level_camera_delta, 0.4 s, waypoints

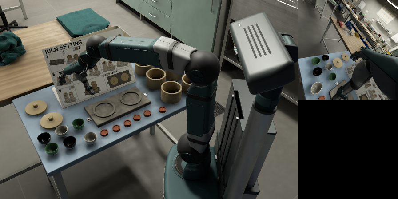R -278 713 870, 0 100 0, -89 0 45, 96, tips 15 -24 116, 21 116 118, 4 116 119. Base. Camera 1006, 0 66 75, 100 0 0

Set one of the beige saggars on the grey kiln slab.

R550500560500518500500t500502501i500493503m500495502 B500500500
